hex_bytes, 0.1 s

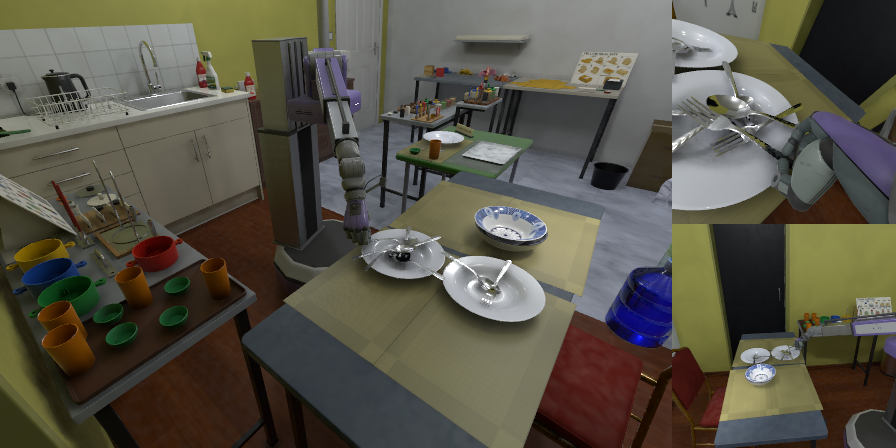R 82 586 825, 25 97 1, -17 6 -98, 0, tips 17 37 105, 20 56 103, 6 36 86, -9 31 78, -18 32 70. Base. Camera 609, -1 53 85, 100 3 0

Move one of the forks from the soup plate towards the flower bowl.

8078027E4800800800FFF800800800800800800800800800800800800800800800800800800
